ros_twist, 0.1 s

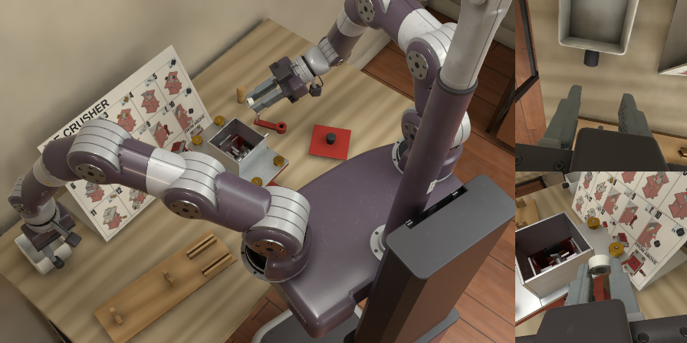R 447 -27 230, 22 85 -47, 98 -19 11, 21. L 419 521 121, 0 0 -100, 15 -99 0, 44. Base. Camera -363 520 1364, 47 -32 -83, -57 -82 0

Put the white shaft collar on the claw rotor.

right_twist: {linear: {x: -0.029, y: -0.131, z: -0.161}, angular: {x: -0.15, y: 0.19, z: 0.89}}
right_gripper: {position: 0.001}
left_twist: {linear: {x: 0.000, y: 0.000, z: 0.000}, angular: {x: 0.00, y: 0.00, z: 0.00}}
left_gripper: {position: 0.044}
cmd_vel: {linear: {x: 0.000, y: 0.000}, angular: {z: 0.00}}
